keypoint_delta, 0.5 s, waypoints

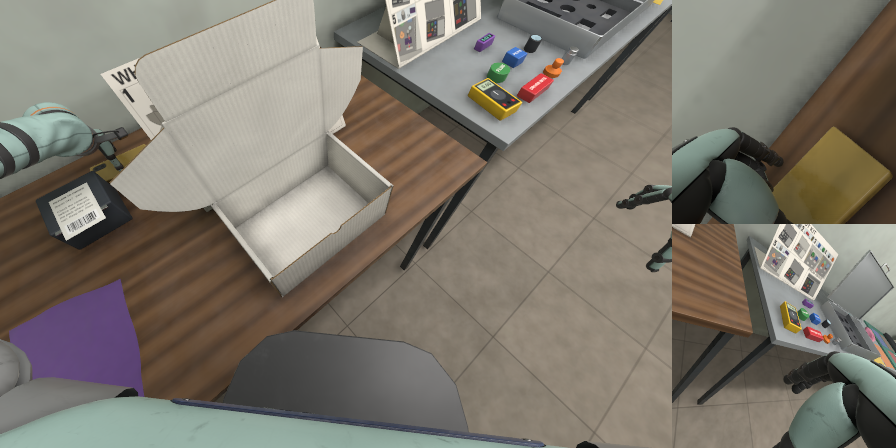R 434 376 184, 0 100 0, 10 0 100, 81, tips 13 -10 103, 18 89 104, 3 90 105. L -545 542 474, 0 100 0, 58 0 -81, 55, tips 13 7 104, 13 -85 105, 5 -37 62. Base. Head 6 54. Camera 566, -1 88 47, 100 1 0

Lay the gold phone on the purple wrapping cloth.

R500500500 L500519499496501506502498499t500500500i500500500m500500500 B500500500
